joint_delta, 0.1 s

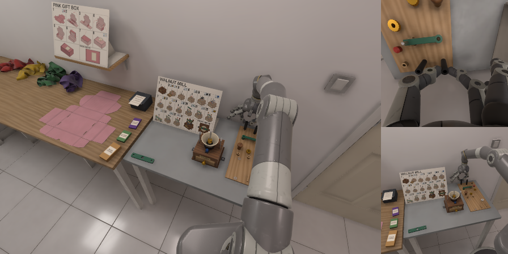R joints 22 71 5 46 -23 74 -95, 772 -242 94, 3 4 -100, 56 83 5, 12, tips 0 -19 175, 30 110 169, 0 17 178, -30 113 166. Torso joints 812. Base. Camera 20 151 900, 67 -4 -74, -6 -100 0

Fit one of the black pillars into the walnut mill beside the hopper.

R489426489603524463599488t500508497i500494504m500487495r500492505 B500500500
